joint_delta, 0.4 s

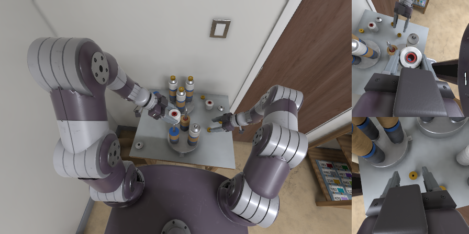R joints 20 51 30 81 -116 -51 23, 464 -169 81, 11 70 -71, 99 -16 -1, 62. L joints 5 10 17 125 -115 -51 37, 364 56 301, 7 -70 -71, -100 -9 -1, 55. Torso joints 795. Base. Camera 12 7 837, 54 6 -84, 12 -99 0

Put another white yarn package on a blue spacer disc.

R490552502460519509485484 L506521527496529515446497 B500500500
